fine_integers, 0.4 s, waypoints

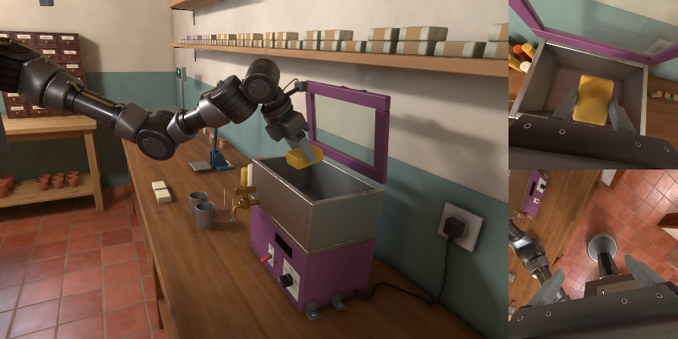R 381 69 650, 0 0 -100, 0 -100 0, 110. L 745 453 349, 40 41 -82, 71 -70 0, 54. Camera 890 -292 592, -32 88 -36, 94 35 3
38101,6882,65020,31412,17,9,11000,74530,45293,34942,-25770,-10795,-8075,5445

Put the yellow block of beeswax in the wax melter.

38068,6924,65027,31411,19,7,11000,75099,47835,25434,-27048,-11244,-5637,4600
